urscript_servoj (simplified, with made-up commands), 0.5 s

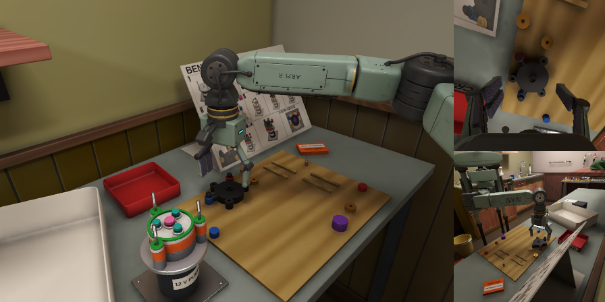R joints 29 97 -88 88 -83 92 -69, 771 144 846, 0 0 -100, -79 -61 0, 97. Torso joints 610. Base. Camera 200 349 1237, 83 -31 -47, -36 -93 -2
servoj([0.5125, 1.6940, -1.5383, 1.5322, -1.4473, 1.6120, -1.1994])
rq_move(50)
set_torso([0.610])
set_base([0.000, 0.000, 0.0000])

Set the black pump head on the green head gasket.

servoj([0.5153, 1.6787, -1.5547, 1.5283, -1.4651, 1.5944, -1.2161])
